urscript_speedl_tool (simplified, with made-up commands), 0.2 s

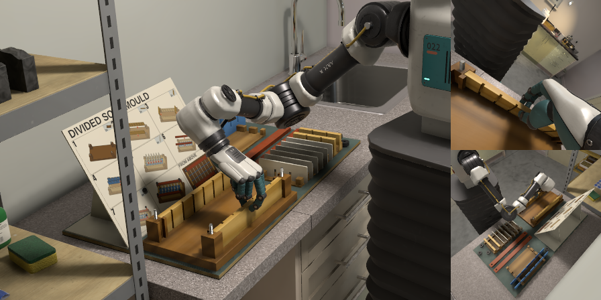R 11 733 1420, 5 100 -1, 84 -5 -54, 9, tips 16 34 124, 24 58 126, 6 58 125, -10 43 56, -22 42 51. Base. Camera 815, -2 39 92, 100 6 0

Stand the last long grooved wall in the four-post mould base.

speedl(in_tool([0.000, 0.000, 0.003, 0.00, 0.00, 0.00]), a=5)
rq_move(227)
set_thumb([-0.007, -0.051, 0.013])
set_index([0.004, 0.034, 0.010])
set_middle([0.001, 0.028, 0.008])
set_ring([0.000, 0.000, 0.000])
set_little([0.000, 0.000, 0.000])
set_base([0.000, 0.000, 0.00])
